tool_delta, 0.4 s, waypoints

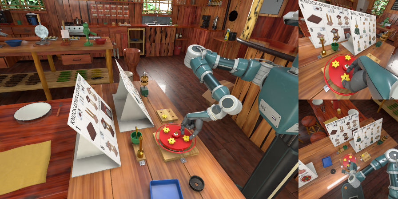R 193 500 524, -30 91 -29, -73 -2 69, 14, tips 15 27 125, 15 68 126, 6 43 73, -10 40 64, -21 39 58. Base. Camera 593, 2 52 85, 100 -4 0

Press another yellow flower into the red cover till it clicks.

R501501498500500500488t500508500i501491500m500501502r500500502l500500502 B500500500
